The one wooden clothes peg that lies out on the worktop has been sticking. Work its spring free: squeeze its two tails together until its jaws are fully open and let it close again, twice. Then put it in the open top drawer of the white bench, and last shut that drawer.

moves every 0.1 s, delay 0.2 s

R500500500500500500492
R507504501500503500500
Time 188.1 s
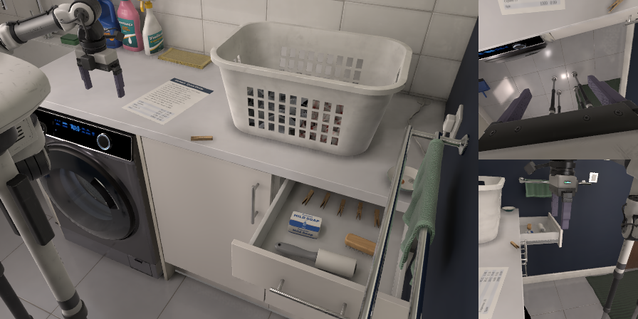C538 R402643509500600500590500457110e317615504

R517510502500509500478
R529518503500515500500
R539523505500520500470
R544527505500523500500
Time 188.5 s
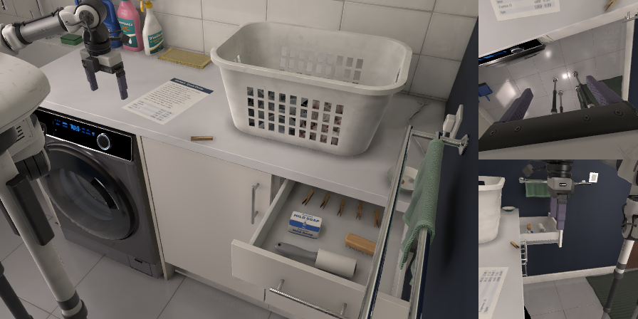C538 R408646509500600500585500447090e323616508

R546528505500524500486e541512525
R546528505500523499500
R545527505500523499486
R545527505500523499500
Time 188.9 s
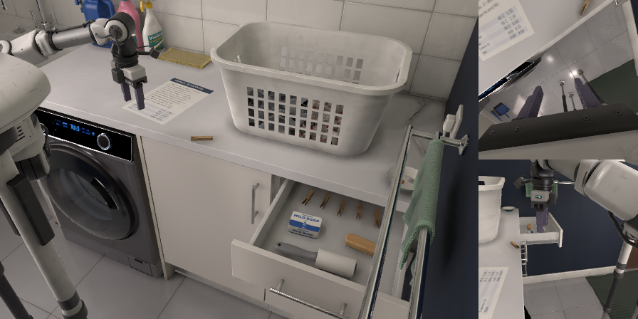C538 R426657511499600500564500423062e339621518

R545527505501524500490
R545528505501524500500e542516512
R544530505500524499500e541516509
R540529505500521499500
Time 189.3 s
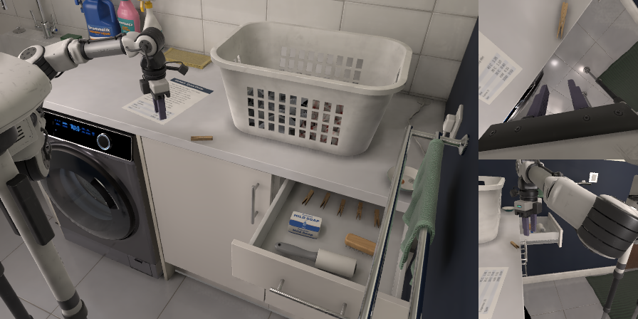C538 R444668513499600500536500407038e357628525

R534526504500519499500
R527520503501515499500
R520515502500511499497
R512510501500507500500
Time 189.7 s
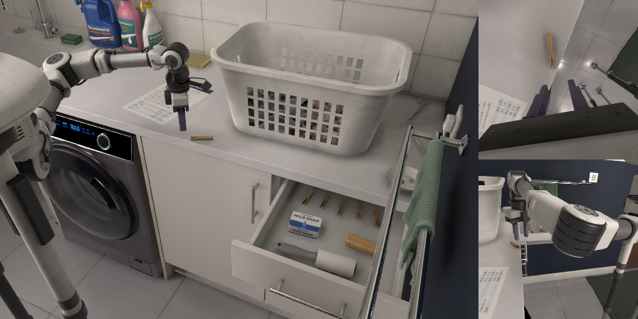C538 R458678515500600500510500400038e370635527

hold
hold
hold
hold
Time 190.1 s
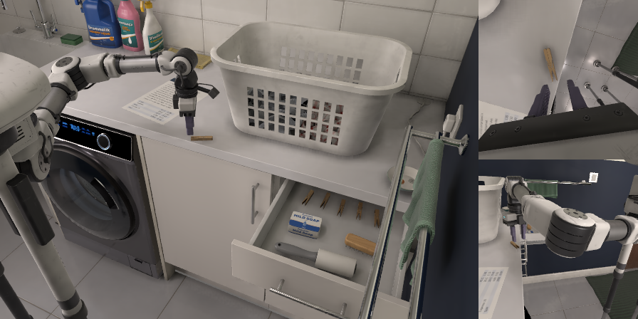C538 R461681515500600500503500400035e373636527

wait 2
R499508503500501500497
R499517506500501500495
R499522506500501500500e498508501
R500519504
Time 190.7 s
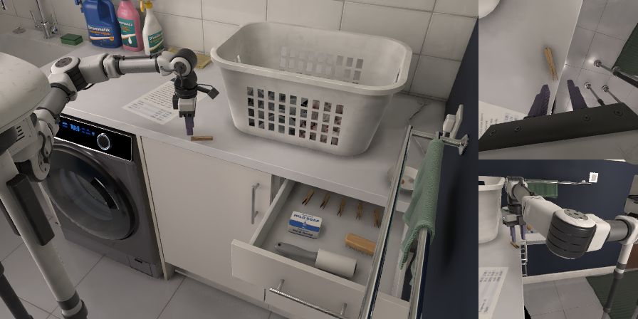C538 R461684516500600500502500400035e372638528

R500514502
R500510500
R500506500
hold
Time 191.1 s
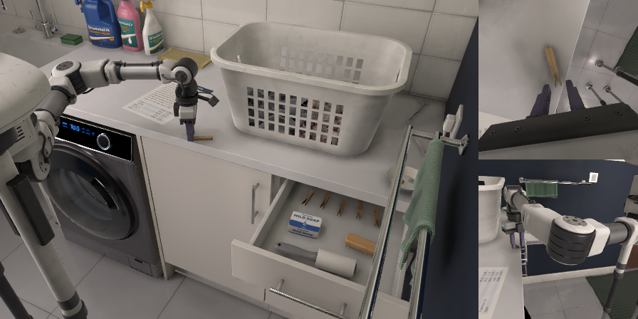C538 R461690517500600500502500400030e371641528

hold
R500500500500501500470
hold
R500500500500500500500
hold
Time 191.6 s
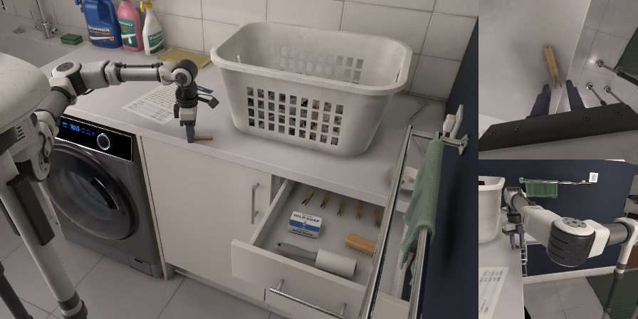C538 R461691517500600500501500400029e371641528

hold
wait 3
R500500500500500500515
hold
hold
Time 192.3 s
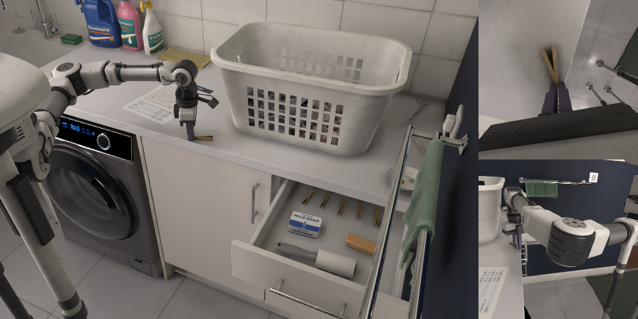C538 R461691517500600500502500400004e371641528

hold
hold
hold
R500500500500500500481
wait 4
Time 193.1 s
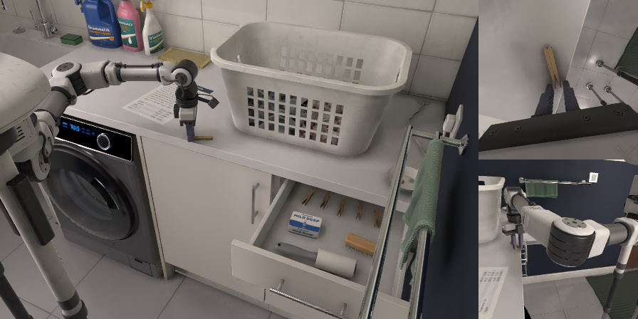C538 R461691517500600500502500400019e371641528

hold
hold
hold
hold
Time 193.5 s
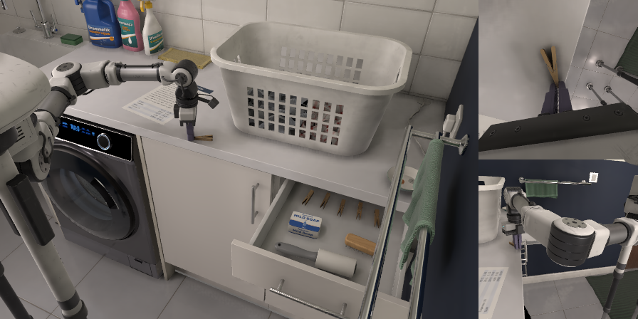C538 R461691517500600500502500400004e371641528

hold
R500500500500500500510
R500500500500500500506
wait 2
R500495498
R499487493
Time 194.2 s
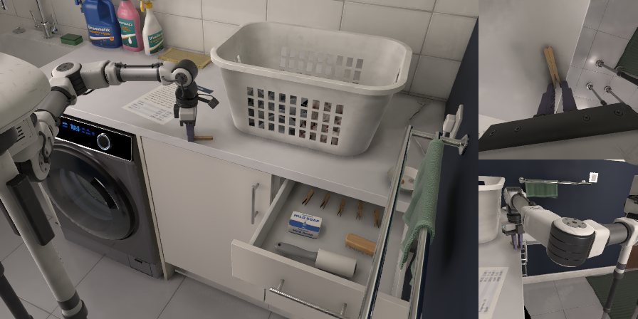C538 R461691517500600500502500400014e371641528

R505482485500501500500
R516483475500503500500
R528489468500505500500e533491496
R537494464500507500500e543491493
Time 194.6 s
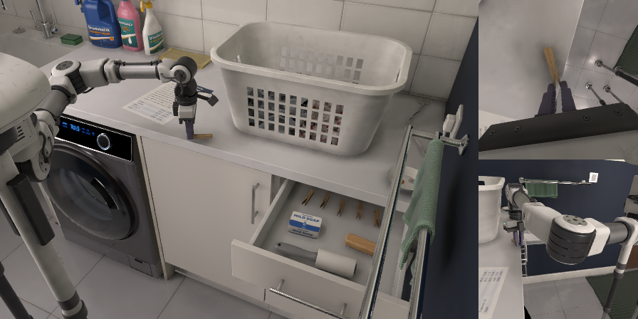C538 R462686513500600500501500400012e375638527

R541498462500507500500e547496491
R542501460500507500500e549498488
R541503461500507500500e547500486
R541505462500507500500e547500483
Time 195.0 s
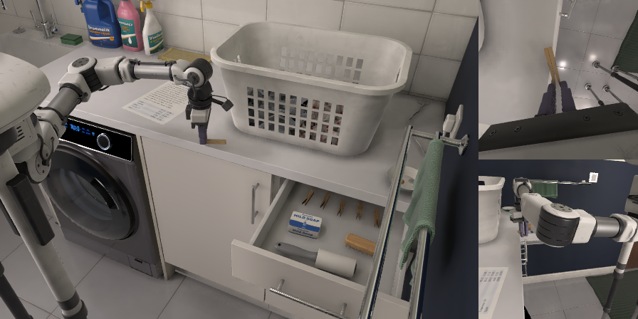C538 R476683499500600500492500400012e393636524

R541507462500507500500e545502481
R541509462500507499500e546505478
R541510462500507499500e543505476
R540510462500507499500e543505473
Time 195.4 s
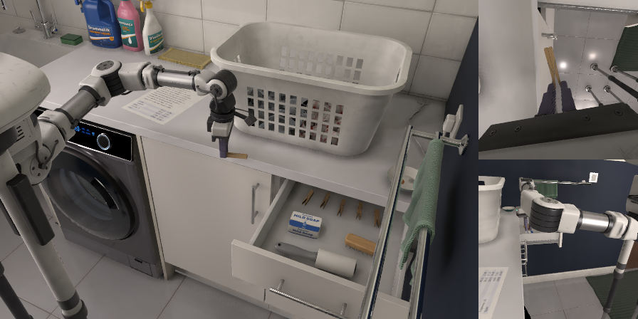C538 R493686484499600500482500402012e412637516

R540511462500507500500e543504469
R540511462500507500500
R541511462500507500500
R540511462500507499500
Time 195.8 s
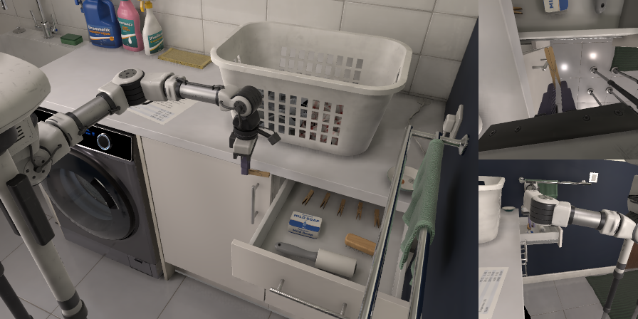C538 R509690468499600500473500404012e429639504

R540512462500507499500e536505457
R540514463500507499500
R538520465500507500500
R534529469500506500500
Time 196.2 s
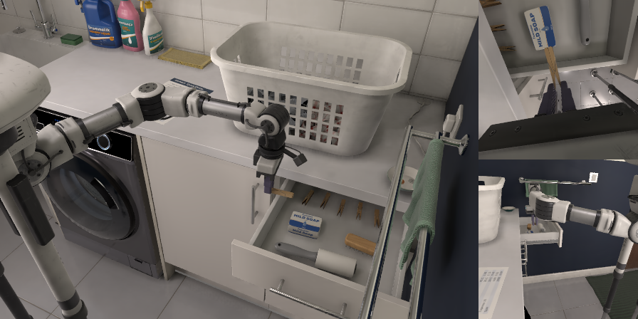C538 R525694453500600500463500407012e444642487

R527539475
R520547482e513522469
R513549489500500499500
R508545494
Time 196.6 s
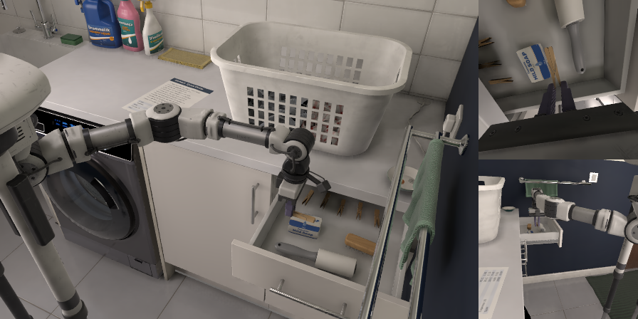C538 R538706441499600500457499410012e453650469

R504538496
R503528498
R502519499
R501510500
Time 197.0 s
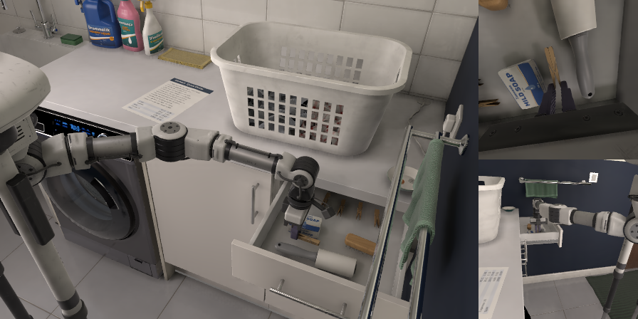C538 R541723438500600500457500410012e455658464

R500505500
hold
hold
R500502500500500500506
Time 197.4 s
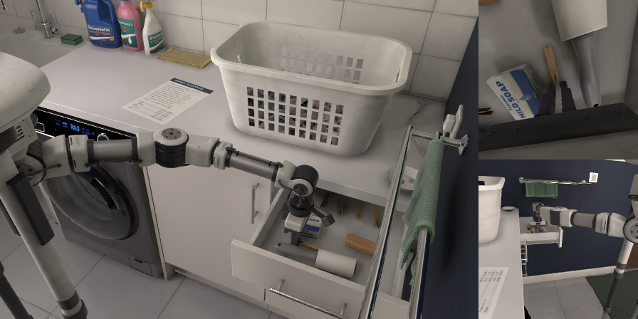C538 R541727438500600500457500410012e455659463

hold
hold
hold
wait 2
R499494500
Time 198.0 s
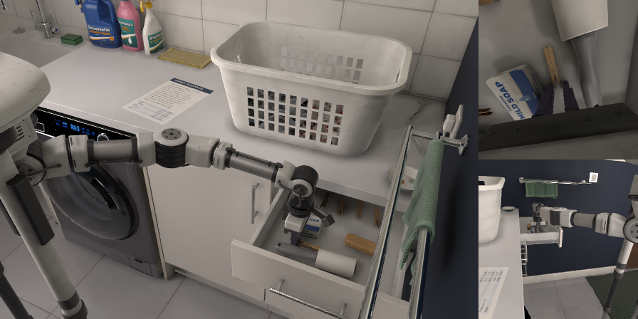C538 R541728438500600500457500410018e455659463

R499484500
R499471498e500483505
R499459494e502477502
R498455488503501498504e500474504
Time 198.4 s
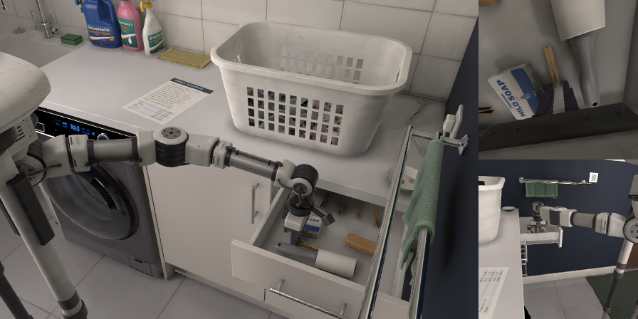C538 R541724438500600500457500410018e455656465

R497459481508501493500e499475506
R495466474513502490509e497473504
R494470469514502488500
R493473466514502488507
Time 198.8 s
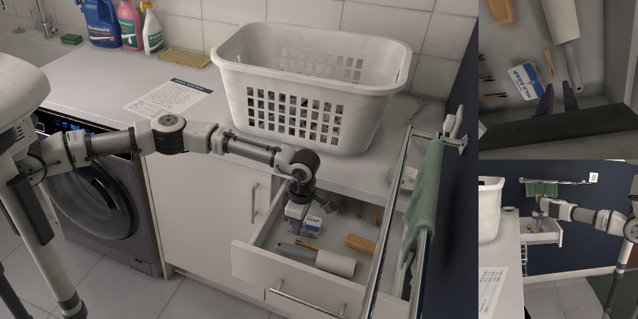C538 R540707433506600507457509410018e454646467

R492475465514502488500
R491480462515502488500
R491485461515502488500e505482472
R490489459515502488500
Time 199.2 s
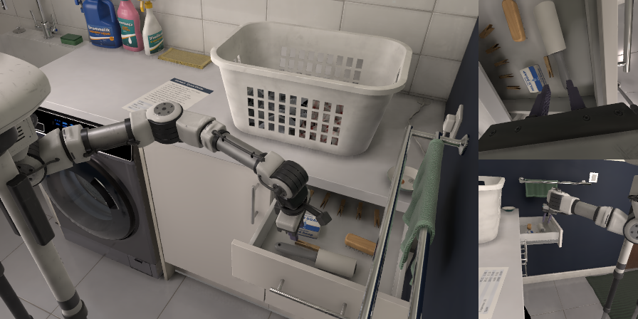C538 R537697419523594526458533416031e455637462

R489493459514502489500
R489498458514502489500
R489501459514502488500e504497457
R489512462512501490500
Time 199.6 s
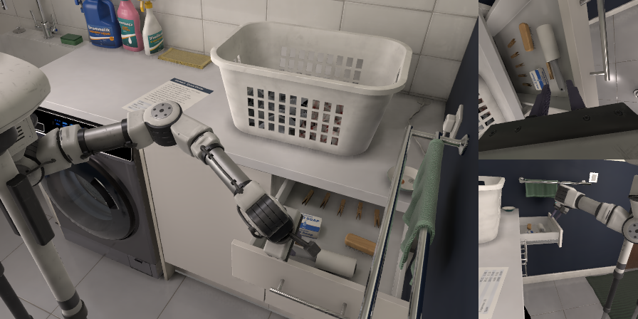C538 R533693403538582543463556426031e457634448

R490526468508501493500
R492542477504500497500
R495550486e503528480
R500548496
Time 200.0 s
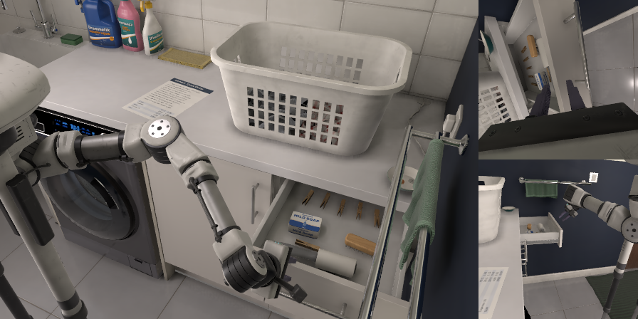C538 R528699389548570553469570436031e458639434

R507540506
R511529512
R511519512
R507511508
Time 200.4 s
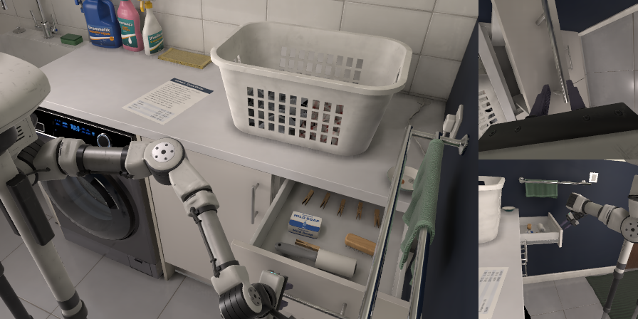C538 R529717388548569554470571436031e459648431

R504504504
hold
hold
R500500500500500500468
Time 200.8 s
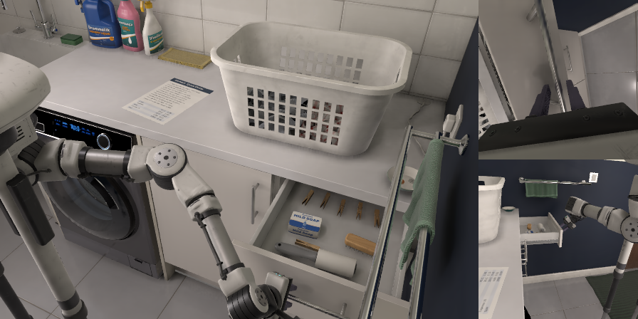C538 R532721391548569553470571436031e459650432

hold
hold
hold
hold
hold
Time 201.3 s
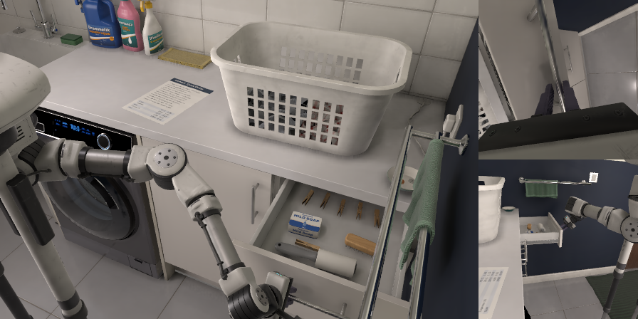C538 R532722391548569553469570436011e459650432

R501498504
R504498510
R509498520e501495512
R513498529e500494518
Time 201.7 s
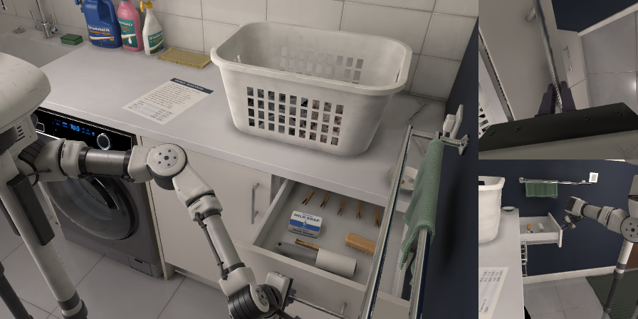C538 R533722392548570553469570436011e459650433

R518498538e500496524
R521498546e500496526
R524498552
R526498556
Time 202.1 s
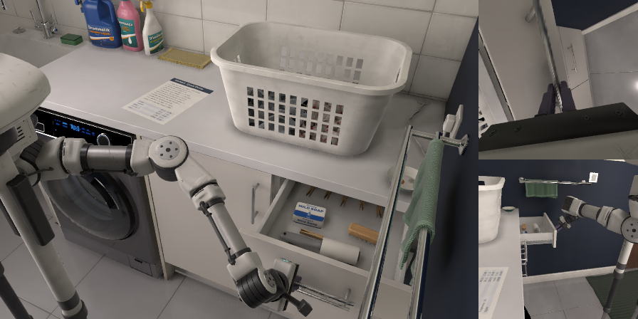C538 R539722405548570553469570436011e459649441

R527498557e497500527
R527498558e497500524
R526498557e497501521
R526499556e497504519
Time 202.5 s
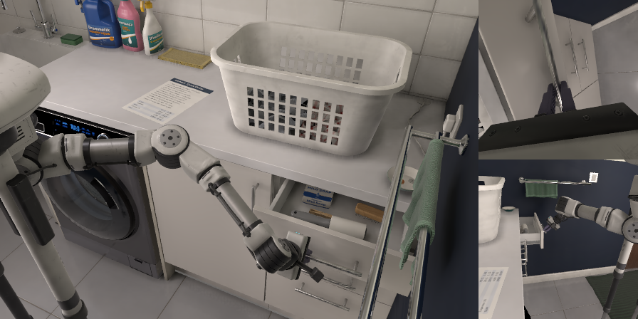C538 R549722427548570553469570436011e458649452

R524499552e497505514
R520499544
R515499534
R511499525
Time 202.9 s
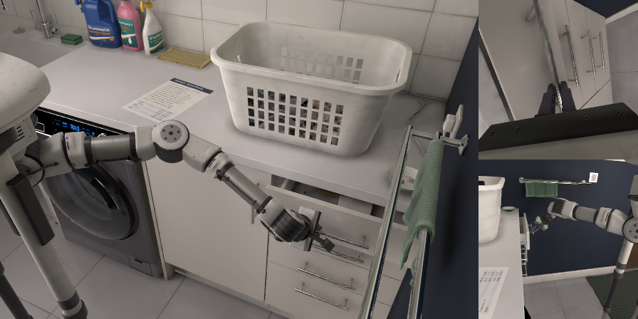C538 R559721448548570553469570436011e457651458

R507499518
R505499513
R503499510
R502499507
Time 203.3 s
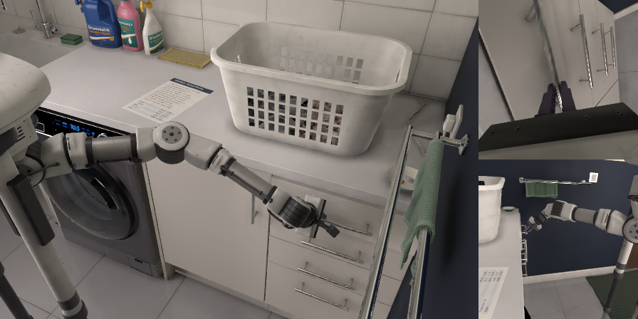C538 R564721456548569553469570436011e456653460

R500499502
hold
hold
R500500500500500500500
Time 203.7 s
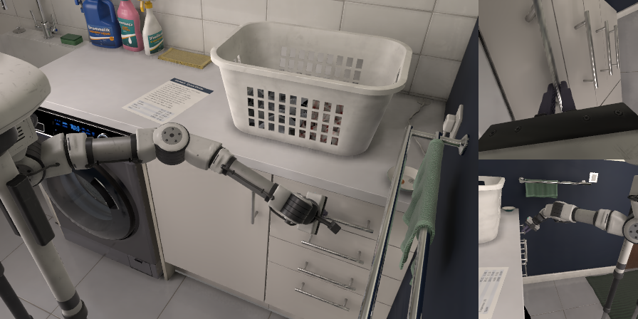C538 R564721458549569553469570436011e456654460

hold
hold
hold
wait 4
R500500500500500500520
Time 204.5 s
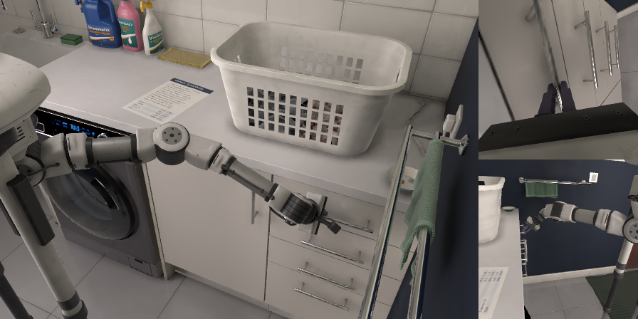C538 R564721458549569553469570436011e456654460

hold
hold
hold
hold
R496496496
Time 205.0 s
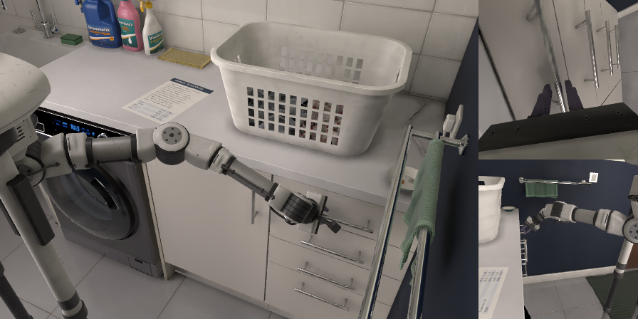C538 R564721458549569553470571436031e456654460

R491488491
R485478484
R481471475500500500540
R479470470500500500540e498473504
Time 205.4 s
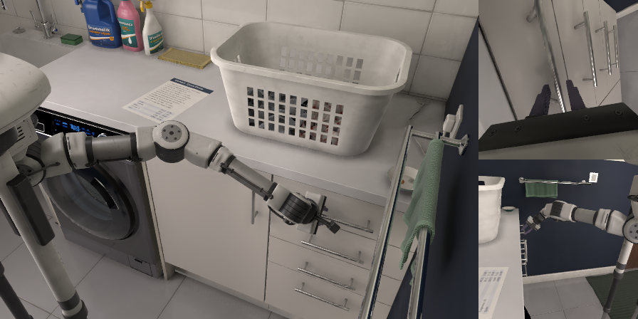C538 R562718456549569553469571436031e455650463

R479471470500500500540
R482475473500500500540
R486480478500500500540
R491488486500499500540
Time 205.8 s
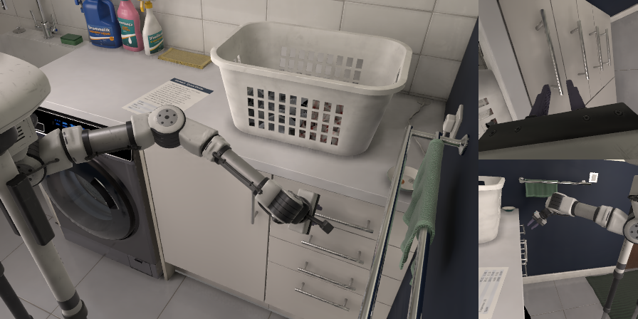C538 R554707445549569553470571436040e454640464

R496495494500499501540
R499499499500500501534
hold
hold
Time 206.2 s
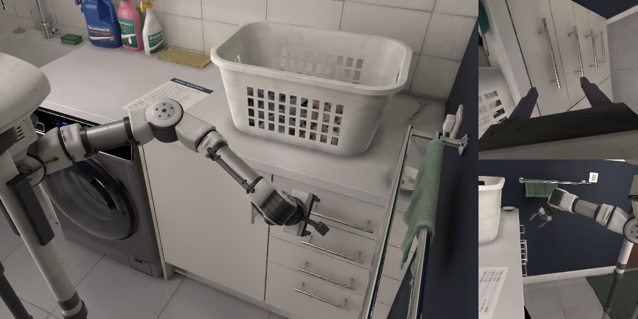C538 R551702440548569553470571436097e454638464

hold
hold
hold
hold
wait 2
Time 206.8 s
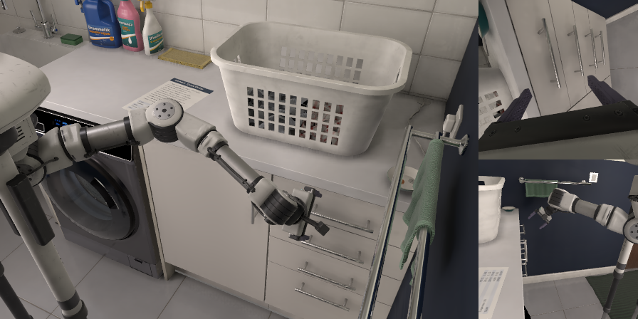C538 R551702440548569553469571436110e454638464

hold
hold
hold
hold
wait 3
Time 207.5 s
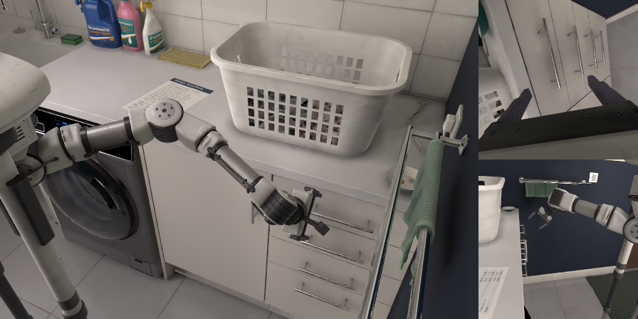C538 R551703440548569553469570436110e454638464

done
